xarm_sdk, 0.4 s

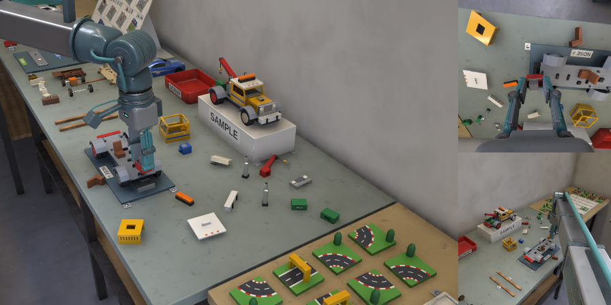R 603 -607 89, 0 0 -100, -22 97 0, 30. Base. Camera 386 -1425 620, 39 76 -53, 89 -45 1
arm.set_servo_cartesian([603.0, -606.9, 88.9, -179.8, 0.1, -167.1])
arm.set_gripper_position(263)
base.move(0.0, 0.0, 0.0)

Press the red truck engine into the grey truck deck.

arm.set_servo_cartesian([599.4, -561.0, 87.4, -180.1, 0.5, -174.6])
arm.set_gripper_position(0)
base.move(0.0, -0.2, 0.0)
